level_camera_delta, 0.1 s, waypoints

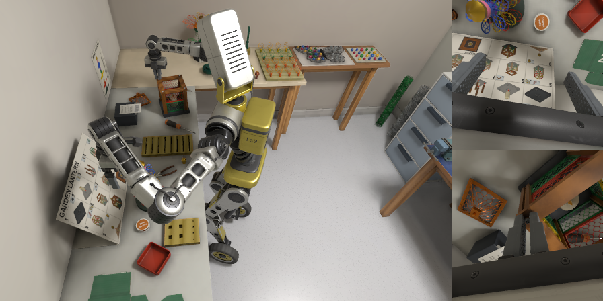R -342 938 1351, 0 100 0, 99 0 -12, 8. L -329 785 564, 0 100 0, 5 0 -100, 110. Base. Camera 1925, 4 76 65, 100 -5 0

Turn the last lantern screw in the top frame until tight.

R500500500500580500499 L501500499 B500500500
